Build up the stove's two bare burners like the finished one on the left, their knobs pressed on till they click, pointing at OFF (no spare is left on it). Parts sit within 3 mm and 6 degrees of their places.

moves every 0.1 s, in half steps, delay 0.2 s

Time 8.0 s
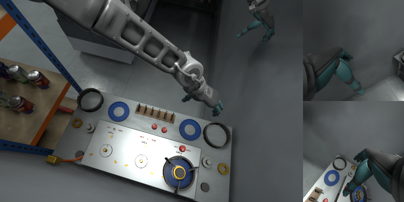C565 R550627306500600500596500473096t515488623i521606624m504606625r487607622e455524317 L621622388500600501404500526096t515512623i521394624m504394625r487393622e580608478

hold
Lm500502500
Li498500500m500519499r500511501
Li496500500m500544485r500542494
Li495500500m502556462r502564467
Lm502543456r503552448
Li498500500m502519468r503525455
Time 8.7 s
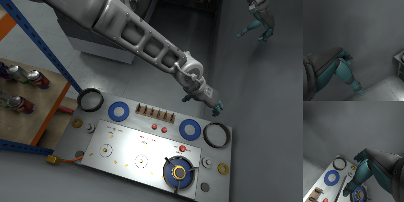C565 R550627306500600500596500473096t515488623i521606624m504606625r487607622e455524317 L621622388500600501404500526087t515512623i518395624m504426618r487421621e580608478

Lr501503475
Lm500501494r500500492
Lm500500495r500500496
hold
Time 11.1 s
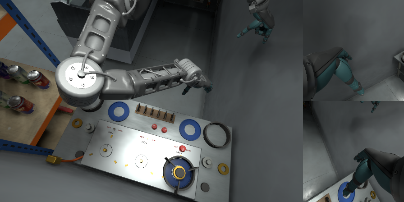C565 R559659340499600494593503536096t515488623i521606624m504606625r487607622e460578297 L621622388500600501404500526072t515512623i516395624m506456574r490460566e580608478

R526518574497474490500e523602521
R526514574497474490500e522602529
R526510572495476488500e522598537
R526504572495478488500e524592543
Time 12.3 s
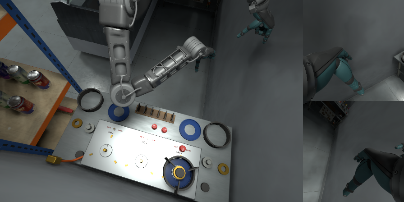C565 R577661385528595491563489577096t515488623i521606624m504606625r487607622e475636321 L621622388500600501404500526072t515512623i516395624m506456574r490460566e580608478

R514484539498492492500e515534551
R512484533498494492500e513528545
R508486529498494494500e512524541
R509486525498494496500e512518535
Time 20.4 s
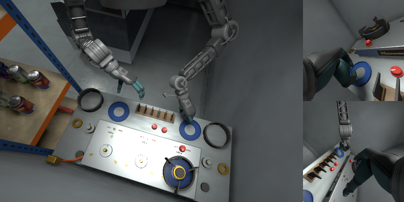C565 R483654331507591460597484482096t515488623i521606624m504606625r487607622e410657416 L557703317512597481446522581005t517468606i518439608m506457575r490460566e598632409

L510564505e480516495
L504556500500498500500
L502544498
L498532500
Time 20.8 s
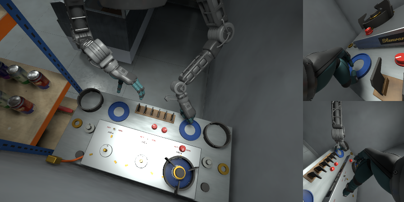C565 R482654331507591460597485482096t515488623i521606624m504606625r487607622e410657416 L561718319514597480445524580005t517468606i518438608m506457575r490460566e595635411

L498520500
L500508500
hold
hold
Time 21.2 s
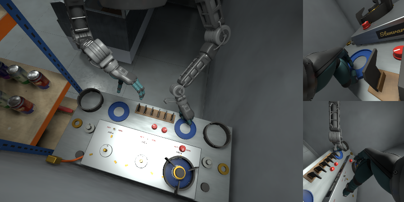C565 R483654331507591460597484482096t515488623i521606624m504606625r487607622e410657415 L561724319514597481444524579005t517468606i518438608m506457575r490460566e591638410

hold
L496500504500506500500
L490500507500512500500
L485498513500516498500
L481498513500520498500
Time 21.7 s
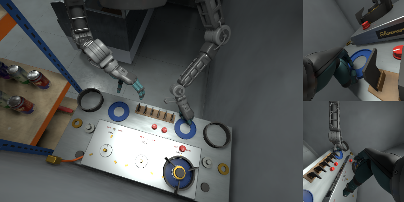C565 R482654331507591460597484482096t515488623i521606624m504606625r487607622e410657415 L560724319513597480446524580005t517468606i518438608m506457575r490460566e592638410

L483500513500518500500
L487498511500514500500
L494498506500508500500
hold
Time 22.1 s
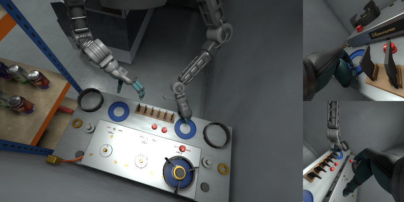C565 R483654331507591460597484482096t515488623i521606624m504606625r487607622e410657415 L557724322512597479457524587005t517468606i518438608m506457575r490460566e594637412

hold
L500502500
L500506500
L498510498
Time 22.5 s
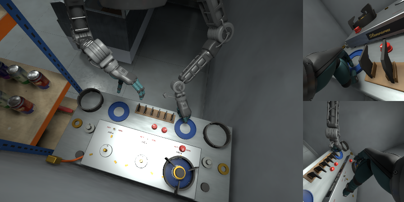C565 R483654331507591460597484482096t515488623i521606624m504606625r487607622e410657415 L556723322511597478460524588005t517468606i518438608m506457575r490460566e595636413

L498512498498500502500
L500510498
L500510500500500500500
L500508500
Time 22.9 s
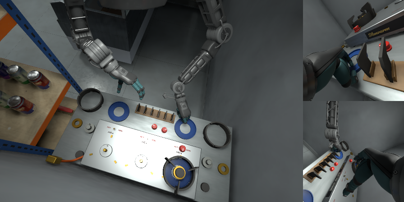C565 R482654331507591460597484482096t515488623i521606624m504606625r487607622e410657415 L556726322510597478460525588005t517468606i518438608m506457575r490460566e594637412

L500508500
L500508500
L500508500
L500508500
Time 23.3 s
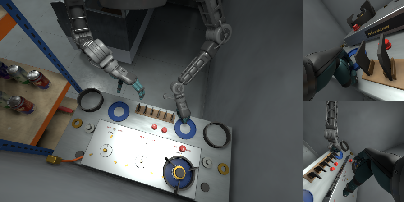C565 R483654331507591460597484482096t515488623i521606624m504606625r487607622e410657415 L556727322510597478460524588005t517468606i518438608m506457575r490460566e593638412

L500500500
hold
L502500500t501500500
hold
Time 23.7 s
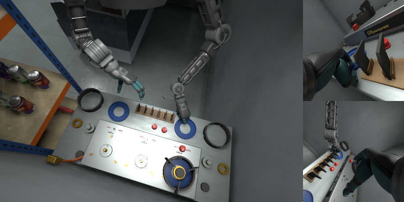C565 R483654331507591460597484482096t515488623i521606624m504606625r487607622e410657416 L556728322510597478460524588005t517468606i518438608m506457575r490460566e592638412

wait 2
L500502500t500497500i500502500
Lt500495500i501505500
L500502500
L502504500i501505500
Li500505500
L502504500i500505500
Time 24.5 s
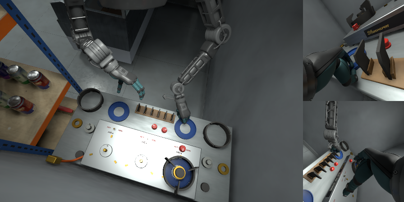C565 R483654331507591460597484482096t515488623i521606624m504606625r487607622e410657415 L556728322510597478460524588000t518464606i519443608m506457575r490460566e592638412

Lt500503500i500501500
L500504500t500495496i501506496m500500498r500500499
Lt502485490i503514490m500500497r500500497
Lt503475483i505521482m500500497
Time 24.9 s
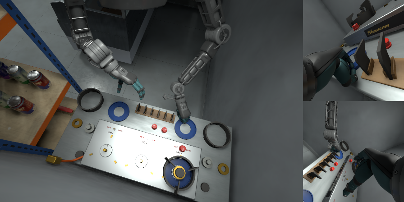C565 R483654331507591460597484482096t515488623i521606624m504606625r487607622e410657415 L556728322510597478460524588000t518464606i519447608m506457574r490460566e592638412

Lt504477484m500500497r500500497
Lt504476484i505521483m500500497r500500497
Lm500500497
Li505522482m500500497r500500497
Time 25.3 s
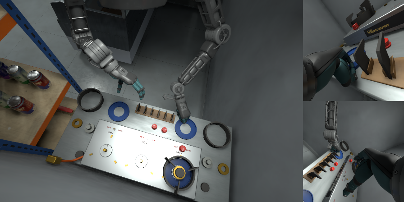C565 R483654331507591460597484482096t515488623i521606624m504606625r487607622e410657415 L556728322510597478460524588000t518461605i519448607m506457571r490460563e592638412

Lt504477483m500500497r500500497
hold
L500502502m500500497r500499497
L500496502
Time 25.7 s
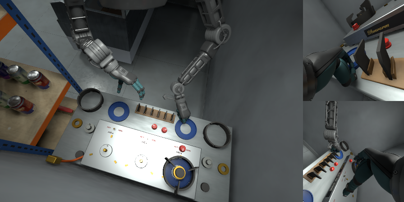C565 R483654331507591460597484482096t515488623i521606624m504606625r487607622e410657415 L556728322510597478460524588000t517461605i519448607m506457567r490460559e592638412

L500486504
L500468508t504477482m500499498r500499499
L497450514
L496434528
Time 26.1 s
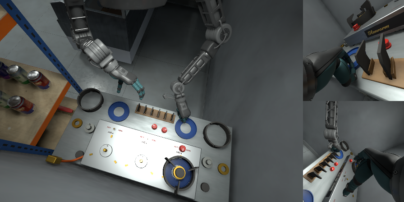C565 R482654331507591460597484482096t515488623i521606624m504606625r487607622e410657415 L556726323510597478460524588000t517461606i519448608m506457564r490459557e593638413

L496424542m500499499r500499499e545466525
L495418552e549460527
L495414556e544460529
L493424552e536464528
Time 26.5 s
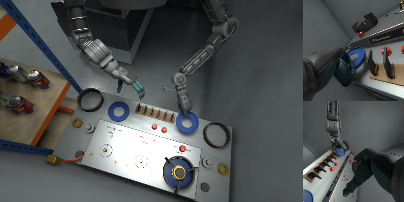C565 R483654331507591460597484482096t515488623i521606624m504606625r487607622e410657415 L555711330510597478460524588000t517461606i519448608m506455563r490458556e601632417

L495436544e529470522
L496456530e519478513
L499472518
L498486508
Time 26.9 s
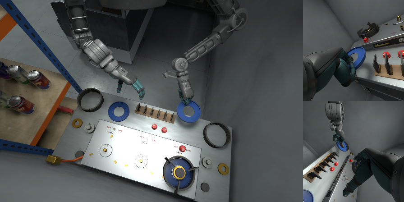C565 R482654331507591460597484482096t515488623i521606624m504606625r487607622e410657416 L554696340510597478459524588000t517461606i519448608m506455562r490457555e609624423

hold
L500500500
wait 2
B500500495
B500501485
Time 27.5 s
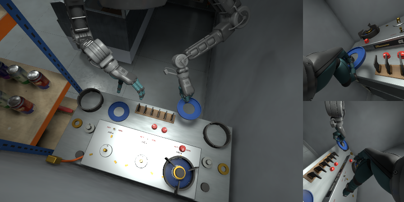C565 R483654331507591460597484482096t515488623i521606624m504606625r487607622e410657416 L554694342510597478459524588000t517461606i519448608m506455562r490457555e611623424

B501502474
B501503464
B501504455
B502504447
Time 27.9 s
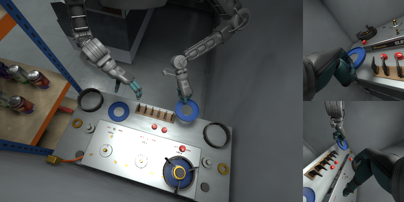C565 R478654331506591460596484478096t515488623i521606624m504606625r487607622e410657418 L550694339509597478463524590000t517461606i519448608m506455562r490457555e610623418

B502505440
B501505433
B501506427
B501506424
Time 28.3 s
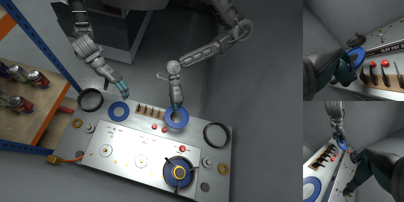C565 R463653332499591459592484464096t515488623i521606624m504606625r487607622e409657429 L536694329506597476477524594000t517461606i519448608m506455562r490457555e607623398

B500507422
B500507420
B500507420
B499506423
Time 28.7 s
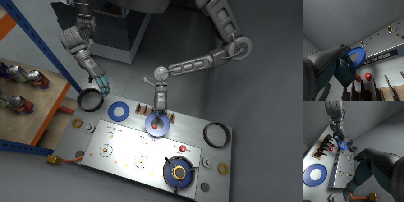C565 R443653339490591460581484444096t515488623i521606624m504606625r487607622e412657446 L512694319500597476499524597000t517461606i519448608m506455562r490457555e597623371

B499506427
B499506431
B498505436
B498504443
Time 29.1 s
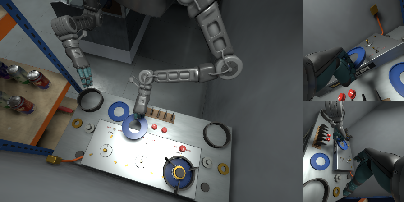C565 R424654352481591464566484426096t515488623i521606624m504606625r487607622e418657462 L487694316495597477522524594000t517461606i519448608m506455562r490457555e581623346

B499503452
B499503461
B499502471
B499501481
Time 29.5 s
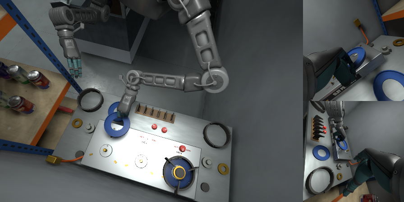C565 R412654364475591468552484416096t515488623i521606624m504606625r487607622e426657474 L467694318491597478538524589000t517461606i519448608m506455562r490457555e566623331

B500501491
hold
hold
hold
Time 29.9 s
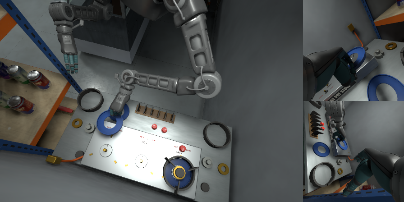C565 R408654369473591469546484413096t515488623i521606624m504606625r487607622e429657478 L460694320489597479544524586000t517461606i519448608m506455562r490457555e560623326

hold
hold
hold
hold
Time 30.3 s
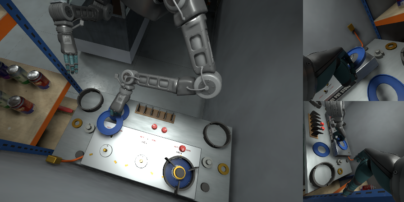C565 R408654369473591469546484413096t515488623i521606624m504606625r487607622e429657478 L461694320489597478544524587000t517461606i519448608m506455562r490457555e560623326

L507500490500496500500
L515500479500492500500
L526502463500486500500
L537504448500480500500
L550504433498474500500
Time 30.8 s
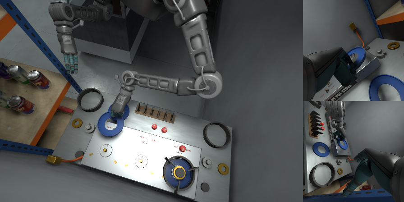C565 R408654369473591469546484413096t515488623i521606624m504606625r487607622e429657478 L462694317490597478541524588000t517461606i519448608m506455562r490457555e561622326

L559504421498470500500
L561506415500466502500e517472491
L561506415500466502500
L559504415498468500500
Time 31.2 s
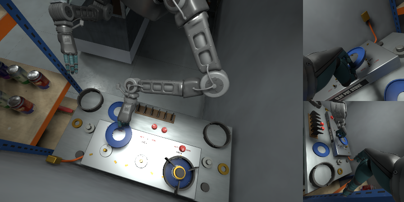C565 R408654369473591469546484413096t515488623i521606624m504606625r487607622e429657478 L472695303494597476525524594000t517461606i519448608m506455562r490457555e565618325

L559506417498468500500
L550510427500470500500
L544516438500476500500
L531520458500484500500i506522480
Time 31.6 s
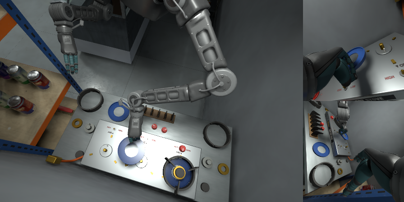C565 R408654369473591469546484413096t515488623i521606624m504606625r487607622e429657478 L486696285499597475500525597000t517461606i519448608m506455562r490457555e567613324

L520522473500490500500
L509518486
L502514496498498500500
hold
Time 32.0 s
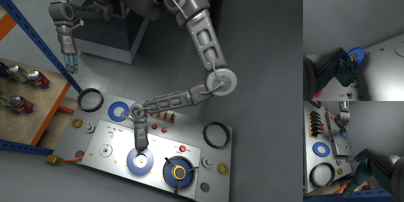C565 R408654369473591469546484413096t515488623i521606624m504606625r487607622e429657478 L493701275502597476487524596000t517461606i519448608m506455562r490457555e567614324

L500502502
R500500498
hold
hold
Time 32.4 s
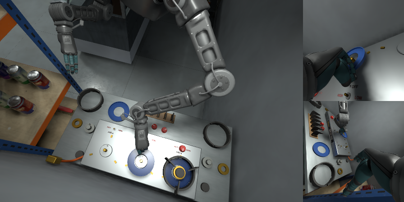C565 R408654369473591469546484413096t515488623i521606624m504606625r487607622e429657478 L493702274502597476486524596000t517461606i519448608m506455562r490457555e566615324

Le502508506
Le507522520
Le510532531
Le512538537
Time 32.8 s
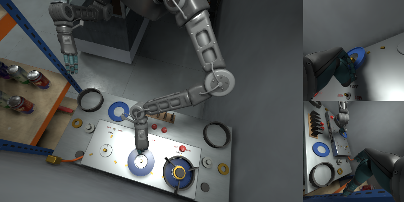C565 R408654369473591469546484413096t515488623i521606624m504606625r487607622e429657478 L494702274503597476486525596000t517461606i519448608m506455562r490457555e567615325

Le510540539
Le508540543
Le503542546
Le501546550
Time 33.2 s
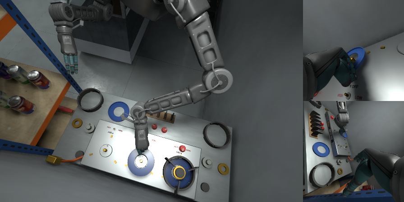C565 R408654369473591469546484413096t515488623i521606624m504606625r487607622e429657478 L493703275503597476486524596000t517461606i519448608m506455562r490457555e569623332

Le497548554
Le493548558
Le486548561
Le482548563
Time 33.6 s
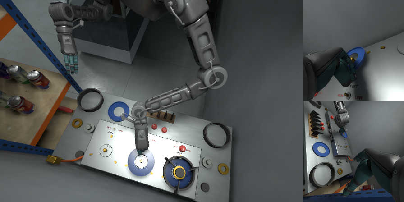C565 R408654369473591469546484413096t515488623i521606624m504606625r487607622e429657478 L493702275503597476486524596000t517461606i519448608m506455562r490457555e570633343

L500500498e476546565
Le468544566
L502500500e464542568
Le458540568
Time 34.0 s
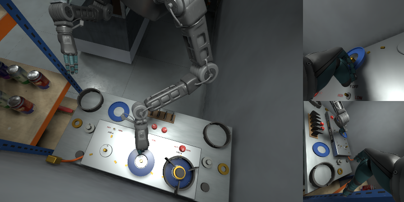C565 R408654369473591469546484413096t515488623i521606624m504606625r487607622e429657478 L493702274502597476486524596000t517461606i519448608m506455562r490457555e566643356

L500498500498500498500e456534560
L500498500e470518536
hold
hold
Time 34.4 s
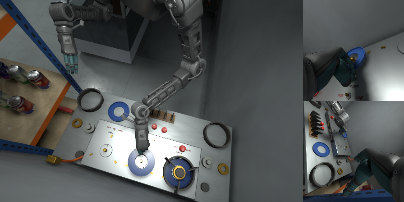C565 R408654369473591469546485413096t515488623i521606624m504606625r487607622e429657478 L493702274503597476486524596000t517461606i519448608m506455562r490457555e557651370

hold
hold
L498506502498500502500
L498512504496500502500
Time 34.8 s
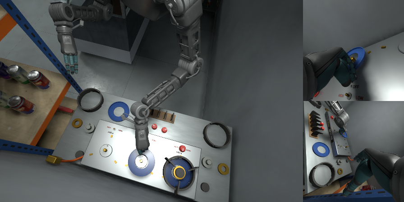C565 R408654369473591469546484413096t515488623i521606624m504606625r487607622e429657478 L494702274503597476487525596000t517461606i519448608m506455562r490457555e556652372

L496520506494500500500
L496522506494500500500
L498520504
L500516500498500500500
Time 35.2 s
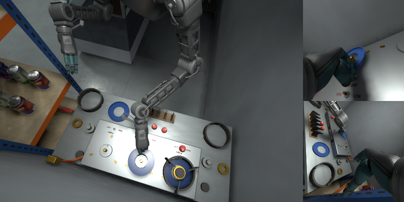C565 R408654369473591469546484413096t515488623i521606624m504606625r487607622e429657478 L493705275503596473486527595000t517461606i519448608m506455562r490457555e555652373

L500512498
L500508496
L500504496
L500500494502500500500
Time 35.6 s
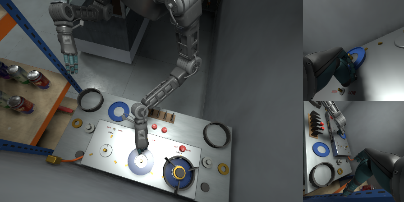C565 R408654369473591469546484413096t515488623i521606624m504606625r487607622e429657478 L493709275503596472487529595000t517461606i519448608m506455562r490457555e554653374

L500500496504500500500
L500500498506500502500
L500500498508500502500
L500502498506500500500
